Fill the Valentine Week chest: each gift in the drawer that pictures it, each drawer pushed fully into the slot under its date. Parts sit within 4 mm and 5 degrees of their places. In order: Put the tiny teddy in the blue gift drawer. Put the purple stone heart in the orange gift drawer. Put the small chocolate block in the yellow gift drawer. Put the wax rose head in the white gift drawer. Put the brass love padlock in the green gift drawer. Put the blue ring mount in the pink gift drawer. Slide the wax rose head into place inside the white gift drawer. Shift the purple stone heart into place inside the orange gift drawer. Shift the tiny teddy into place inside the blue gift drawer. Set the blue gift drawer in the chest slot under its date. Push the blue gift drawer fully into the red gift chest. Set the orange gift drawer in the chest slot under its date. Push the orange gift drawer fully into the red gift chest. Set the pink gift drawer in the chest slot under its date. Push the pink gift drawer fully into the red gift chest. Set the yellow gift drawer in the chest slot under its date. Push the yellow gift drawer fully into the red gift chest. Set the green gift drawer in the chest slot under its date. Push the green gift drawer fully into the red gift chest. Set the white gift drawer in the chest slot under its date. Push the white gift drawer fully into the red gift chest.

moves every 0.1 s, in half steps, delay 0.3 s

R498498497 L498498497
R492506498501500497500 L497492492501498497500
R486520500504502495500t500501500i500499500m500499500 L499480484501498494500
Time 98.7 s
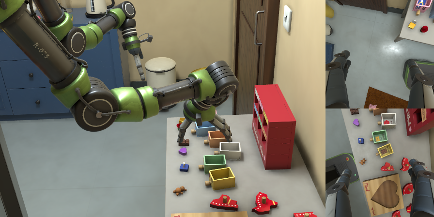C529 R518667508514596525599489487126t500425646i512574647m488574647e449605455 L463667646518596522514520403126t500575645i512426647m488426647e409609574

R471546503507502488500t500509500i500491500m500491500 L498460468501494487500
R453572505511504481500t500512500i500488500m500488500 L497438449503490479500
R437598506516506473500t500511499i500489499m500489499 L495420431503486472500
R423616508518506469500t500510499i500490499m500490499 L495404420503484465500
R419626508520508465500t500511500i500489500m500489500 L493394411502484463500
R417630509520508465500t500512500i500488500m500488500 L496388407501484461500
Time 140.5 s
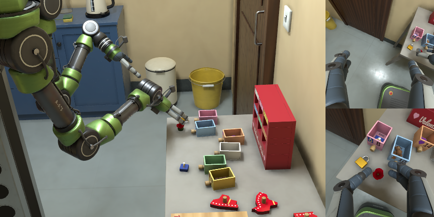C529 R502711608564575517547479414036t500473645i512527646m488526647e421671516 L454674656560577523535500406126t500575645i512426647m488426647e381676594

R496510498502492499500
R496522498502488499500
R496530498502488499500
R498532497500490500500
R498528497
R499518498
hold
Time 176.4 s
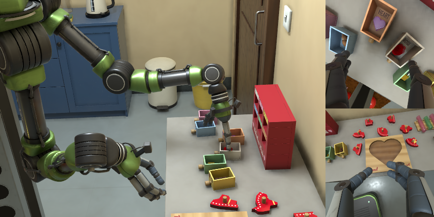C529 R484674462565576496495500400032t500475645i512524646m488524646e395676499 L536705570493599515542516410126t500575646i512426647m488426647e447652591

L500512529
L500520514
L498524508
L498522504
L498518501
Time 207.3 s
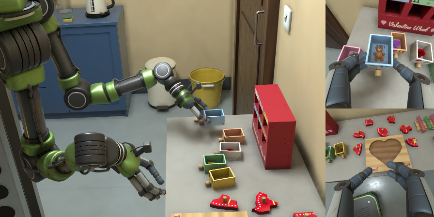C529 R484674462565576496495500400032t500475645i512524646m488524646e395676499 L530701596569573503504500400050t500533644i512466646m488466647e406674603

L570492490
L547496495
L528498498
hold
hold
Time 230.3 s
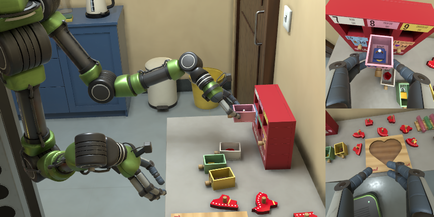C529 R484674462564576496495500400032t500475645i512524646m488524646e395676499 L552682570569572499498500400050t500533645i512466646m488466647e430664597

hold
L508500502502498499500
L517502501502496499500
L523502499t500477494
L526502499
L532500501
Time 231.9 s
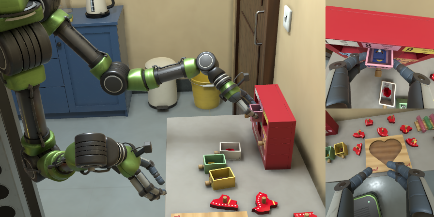C529 R484674462564576496495500400032t500475645i512524646m488524646e395676499 L567683569569572500500501400050t500533645i512466646m488466647e443655595

hold
Lt500483496i500516497m500516497
Lt500494499i500505499m500505499
Lt500501500i500499500m500499500
Lt500502500i500498500m500498500
Lt500503500i500497500m500497500
Lt500503500i500496500m500496500
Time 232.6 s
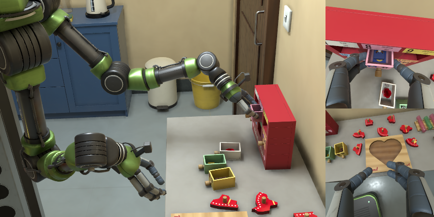C529 R484674462565576496495500400032t500475645i512524646m488524646e395676499 L568683569570572500500501400053t500535645i512465647m488465647e444655595

Li500497500m500497500
Lt500502500
L496498501
L484498501t500502501
L469498501
L453498502
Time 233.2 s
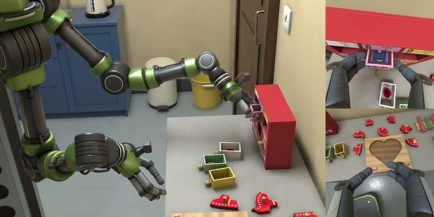C529 R484674462565576496495500400032t500475645i512524646m488524646e395676499 L568683569570572500500501400061t500539645i512461647m488461647e444655595

L445500500t500496500i500504500m500504500
L452502493499502503500t500488500i500512500m500512500
L467504486500502507500t500488500i500512500m500512500
L484504487t500496500i500503500m500503500
L496504491t500488497i500509498m500509498
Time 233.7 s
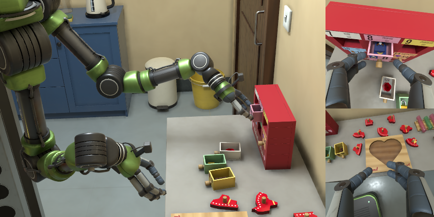C529 R484674462565576496495500400032t500475645i512524646m488524646e395676499 L560683569570572500499501400054t500536646i512465647m488465647e437660596

L508502497t500495499i500503499m500503499
L516500499t500488497i500510498m500510498
L524496501t500503501i500499501m500499501
L529498500
L533498499
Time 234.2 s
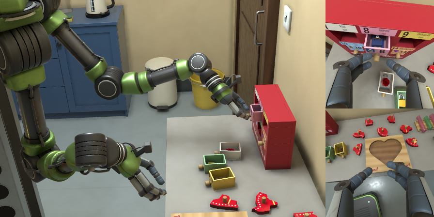C529 R484674462564576496495500400032t500475645i512524646m488524646e395676499 L560684567567574500499501400029t500522644i512476645m488476645e438659595

L533498499t500503501
L530498502
L524496501
L517498501
L510496501
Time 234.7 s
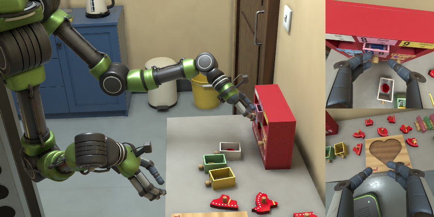C529 R484674462565576496495500400032t500475645i512524646m488524646e395676499 L566684567567574500499501400036t500527645i512474646m488474646e444655595

L506498501
hold
hold
hold
R505504511 L484498501
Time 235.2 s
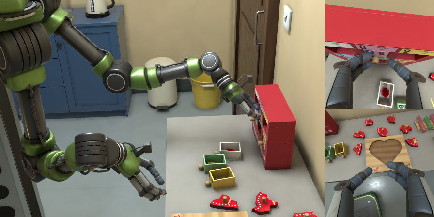C529 R484674462565576496495500400032t500475645i512524646m488524646e395676499 L568684567567574500499501400036t500527646i512474646m488474647e446653595

R513512523500498500500t500496500i500505500m500505500 L466498503
R524524544499494498500t500487500i500513500m500513500 L434498513
R533534564501492497500t500483500i500517500m500517500 L406498524500498500500
R544544584499490496500 L388494548498494501500
R553552597499488496500 L379492571498492501500
R558556605499486496500 L378490588498490501500
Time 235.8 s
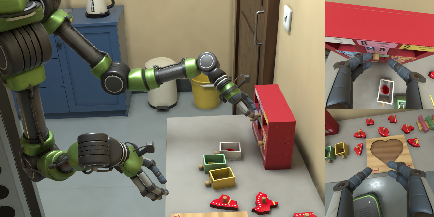C529 R486676465565576497496499400047t500467646i512531647m488532647e393675500 L563683568567574500499501400036t500527646i512474647m488474647e439659595

R560558609499486496500 L378490595501488502500
R561558610501486494500i500501500 L378490598501488502500
R561558610501486494500 L379488600501486502500
R561560610501486494500 L379488600499486503500
R561560610501486494500 L379488600499486503500
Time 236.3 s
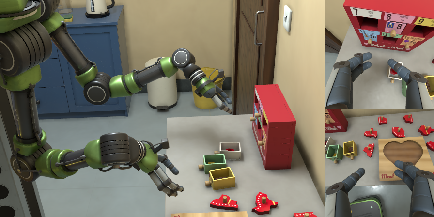C529 R497686484566575502504499400067t500457645i512541647m488541646e387675498 L541682582567574503504500400036t500527646i512474647m488474647e419670601

R563560609502486496500 L379490600501488502500
R562558608502486496500 L381490599501488502500
R555558598501488497500 L381490599501488502500
R546556580501490497500 L381488599500486500500
R529548555501492497500 L378488598498486501500
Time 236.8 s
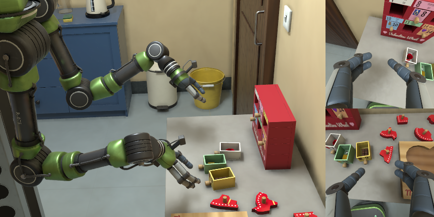C529 R508697503568573507512499401067t500457645i512542647m488541646e389675494 L520680599566575508512500401036t500527646i512474647m488474647e403674603

R514538529 L378488598499486503500
R506524513 L378490598499488503500
L381490599501488502500
L381490599501488502500
L381490599501486502500
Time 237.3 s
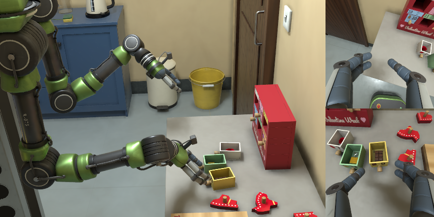C529 R517708517568572512518499402067t500457645i512542647m488541646e396676492 L495678620564575513521499402036t500527646i512474647m488474647e384676601

L381490599501486502500
L381490599501486502500
L383490595499488503500
L391490589499488503500
L410492574499490503500
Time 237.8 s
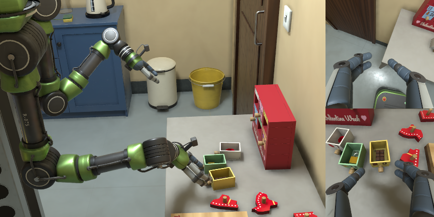C529 R517709518568572512519499402067t500457645i512542647m488541646e396676492 L473676639563576518529499404036t500527646i512474647m488474647e377676594

R497498499 L431494558501492502500
L457496536
hold
L488498508
hold
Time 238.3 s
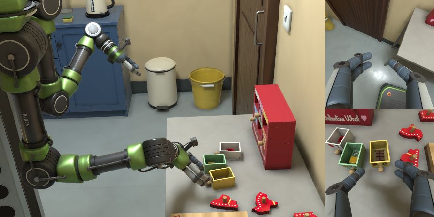C529 R517709518568572512519499402067t500457645i512542647m488541646e396676492 L455675654561576522535499406036t500527646i512474647m488474647e380676593

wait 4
R499500498
hold
R499500496
hold
R499498498
hold
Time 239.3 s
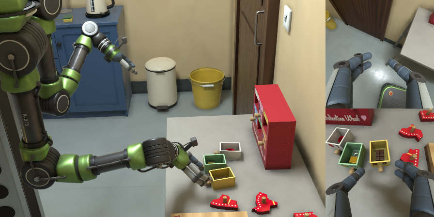C529 R517709518568572512519499402067t500457645i512542647m488541646e396676492 L453674656560576523536500407036t500527646i512474647m488474647e381676593

hold
R504512499
R513526501
R528536506
R542536508
R544528509
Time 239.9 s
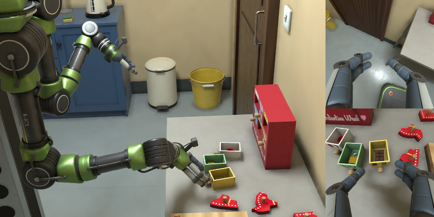C529 R518710518568572512518499402067t500457645i512542647m488541646e397676492 L453674656560576523536500407036t500527646i512474647m488474647e381676593

R538516506
R522506504
hold
R503500501
Rt500504500i500496500m500496500
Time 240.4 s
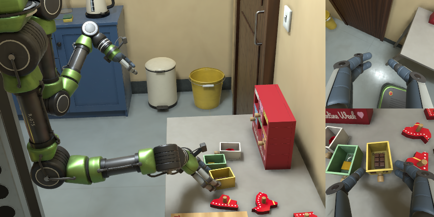C529 R525716519568572512518499402067t500457645i512542647m488541646e404676492 L453674656560576523536500407036t500527646i512474647m488474647e381676593

Rt500507500i500494500m500494500
Rt500507500
Rt500503500i500497500m500497500
Rt500505500i500495500m500495500
Ri500495500m500495500
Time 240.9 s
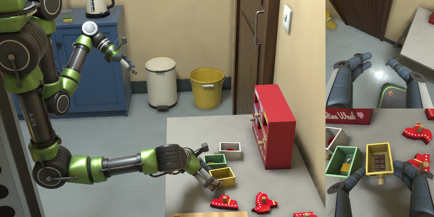C529 R526716519568572512519499402057t500463645i512537647m488537646e405676492 L453674656560576523536500407036t500527646i512474647m488474647e381676593

Rt500503500i500498500m500498500
Rt500513497i500491498m500491498
Rt500524493i500483496m500483496
Rt500527491i500479495m500479495
hold
Rt500526492i500478495m500478495
Rt500525493
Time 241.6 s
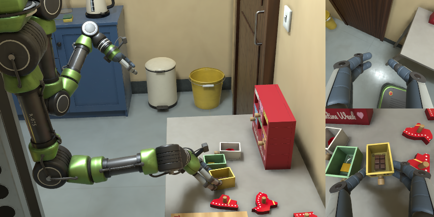C529 R526716519568572512518499402050t500467645i512534646m488534646e405676492 L453674656560576523536500407036t500527646i512474647m488474647e381676593

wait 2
R499488498t500524493i500479495m500479495
R498478501
R498456501t500523493
R501438504500502500500
R511416519502504499500
R524406539502508499500
R540408564502512499500
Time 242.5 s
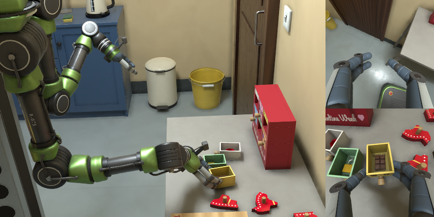C529 R526712519568572512518499402050t500467645i512534646m488534646e405676492 L453674656560576523536500407036t500527646i512474647m488474647e381676593

R554416584500516500500
R560422597500520500500
R564426604502520499500
R566430603502520499500
R569434596502518499500
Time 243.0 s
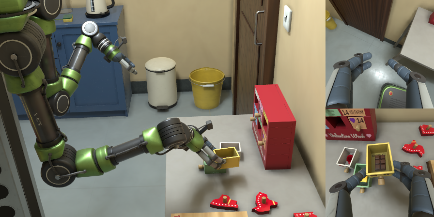C529 R532696529569572508512500401050t500467645i512534646m488534646e414675495 L453674656560576523536500407036t500527646i512474647m488474647e381676593

R570448576502514499500
R570462552
R559478528
R545488511 L499498498
R526494502
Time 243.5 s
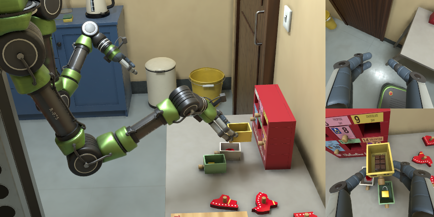C529 R546684547569572500499500400050t500467645i512534646m488534646e431671503 L453674656560576523536500407036t500527646i512474647m488474647e381676593

hold
hold
hold
R499498498500502500500
hold
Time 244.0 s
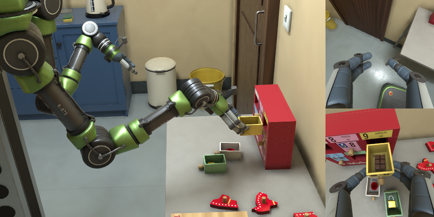C529 R553682549570572499498500400050t500467645i512534646m488534646e436669504 L453674656560576523536500407036t500527646i512474647m488474647e381676593

hold
hold
R507500503499500498500
R515502504498500497500
R522502504
R526500502
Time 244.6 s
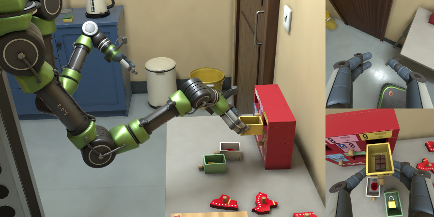C529 R553682549570572498498500400050t500467645i512534646m488534646e437669505 L453674656560576523536500407036t500527646i512474647m488474647e381676593

R531498499
R537498497
R544498497
R547498498
R541498497
